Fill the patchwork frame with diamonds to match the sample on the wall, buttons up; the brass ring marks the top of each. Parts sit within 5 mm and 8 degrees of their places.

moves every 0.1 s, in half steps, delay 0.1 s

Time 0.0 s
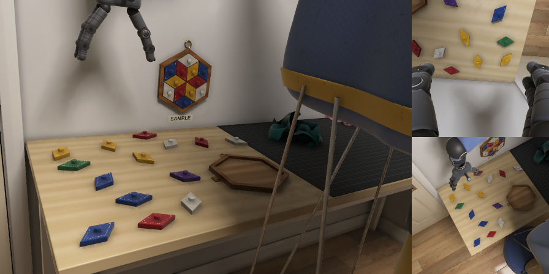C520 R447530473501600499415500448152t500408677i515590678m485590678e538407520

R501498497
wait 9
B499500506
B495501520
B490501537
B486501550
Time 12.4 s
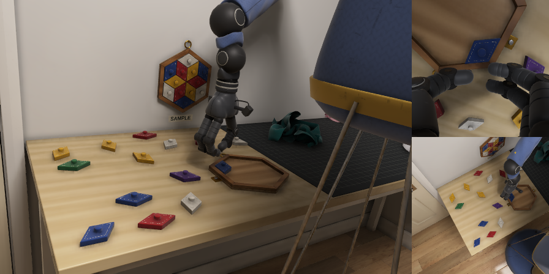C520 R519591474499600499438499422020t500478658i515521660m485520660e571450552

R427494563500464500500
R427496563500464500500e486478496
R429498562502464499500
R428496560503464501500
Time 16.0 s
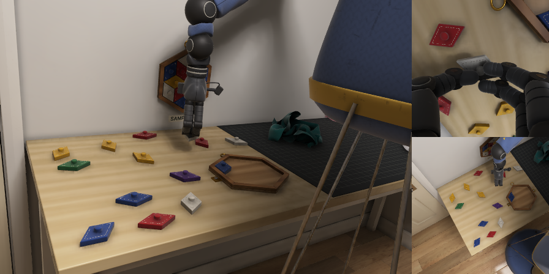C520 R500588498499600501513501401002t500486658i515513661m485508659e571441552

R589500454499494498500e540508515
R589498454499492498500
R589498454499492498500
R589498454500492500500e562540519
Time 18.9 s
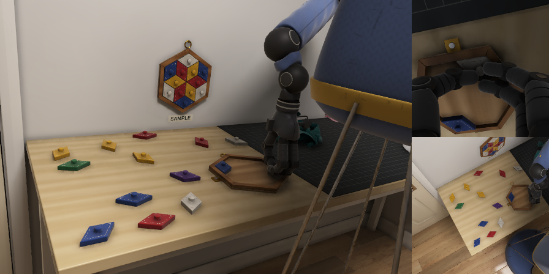C520 R561598469500600499529499404002t500486658i515513661m485508659e606471559

Rt500502500i500497499
R501502497t500499500i500499500
Rt500498500i500502500m500502500
Rt500497500i500503500m500503500
Rt500496500i500505500m500505500
Rt500492501i500508501m500510501
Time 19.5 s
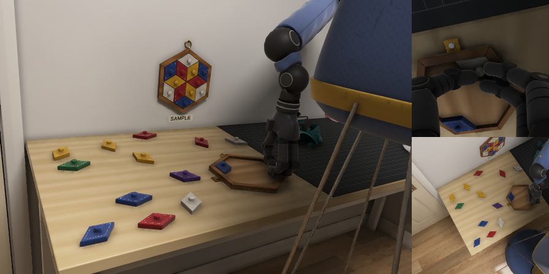C520 R561599469500600499529499404006t500483658i515514660m485510659e606471559

Rt500492501i500509501m500509501
Rt500493501i500508501m500507501
R499494498i500506501
R499484498t500497501
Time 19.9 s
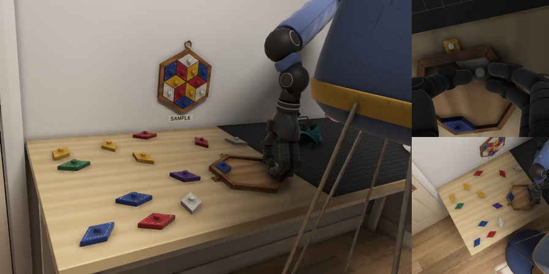C520 R561599469500600499529499404022t500476658i515522660m485519660e607471559

R494470492t500501500i500499500
R480454479500498500500t500503500i500497500
R462454461500496500500t500504500
R441470447502496499500i500498500e391490482
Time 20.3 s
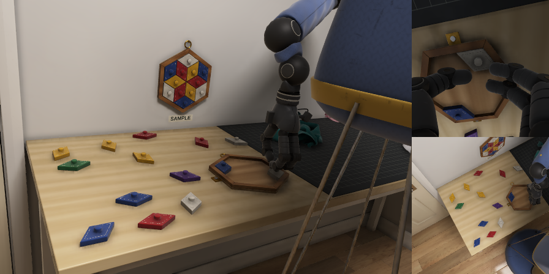C520 R558592466500600499530499405022t500476659i515522660m485520660e603468559

R428486436502496499500e369498469
R424494433502494499500
R425498435500494500500
R427498434500496500500
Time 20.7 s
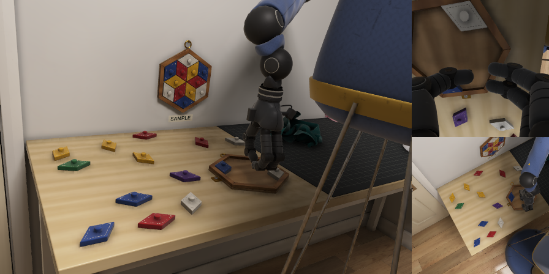C520 R545589455500600500533500406020t500478659i515521660m485520660e574467552

R429498433500496500500e402504454
R426498433500494500500
R423498434
R425498435498496501500e417488444
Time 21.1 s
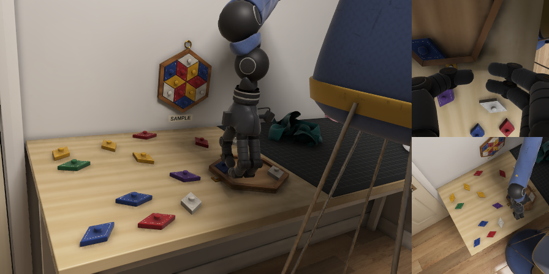C520 R527589439501600500537500407020t500478659i515521660m485520660e551469540

R427498434498494501500e409464439
R427498434501494502500e414470439
R432502439501496502500e435496446
R442512449500496500500e457516457
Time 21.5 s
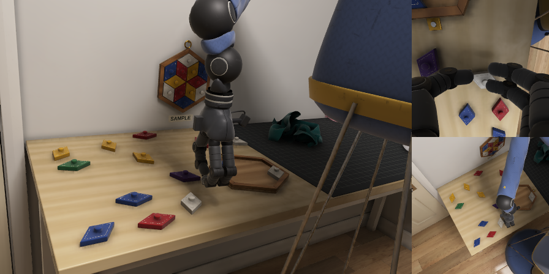C520 R511589426500600500540500408020t500478659i515521660m485520660e530464525

R459518465498496501500e474516468
R478518480499496503500e491516487
R494512492
hold
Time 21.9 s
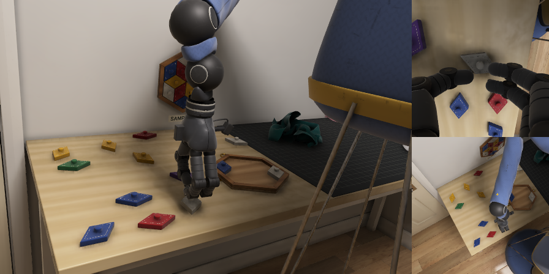C520 R503593419500600500543500410020t500478659i515521660m485520660e522467517

R501500497
hold
hold
R499516498
R499530498502500499500t500503500i500496500m500496500
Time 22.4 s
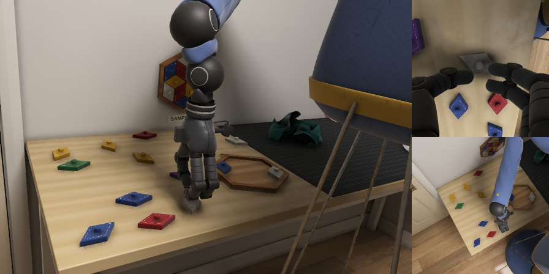C520 R503594419500600500543500410020t500478659i515521660m485520660e522468517

R501528497t500504500i500495500m500495500
R499518498t500504500i500495500m500495500
R499508498t500504500i500495500m500495500
Rt500504500i500495500m500495500
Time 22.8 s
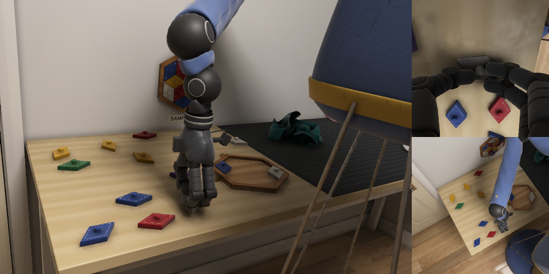C520 R503599419500600500543500410013t500481659i515517660m485516660e522473516

Rt500504500i500495500m500495500
Rt500499500i500500499m500495500
Rt500500499i500499499m500498500
Rt500502498i500497499m500500499
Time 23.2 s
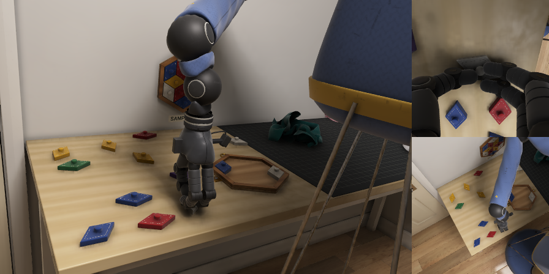C520 R503600419500600500543500410005t500484659i515513661m485510660e522473516

Rt500504498i500496499m500499499
hold
R501496497t500504498i500496498
R501486497
